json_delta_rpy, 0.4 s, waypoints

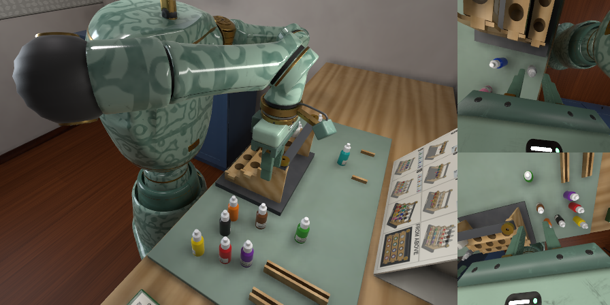R 492 -156 997, 0 1 -100, 0 -100 -1, 36. L 363 182 929, 0 -25 -97, -100 0 0, 36. Base. Camera 621 -536 1347, -40 67 -63, 85 53 2

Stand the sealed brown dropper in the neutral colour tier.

{"right": {"position": {"x": 3.1, "y": -21.6, "z": -85.9}, "rotation": {"roll": -0.3, "pitch": 0.1, "yaw": 0.0}}, "left": {"position": {"x": 0.5, "y": 0.4, "z": -0.4}}, "base": {"forward": 0.2, "left": 0.0, "turn_left": 0.0}}
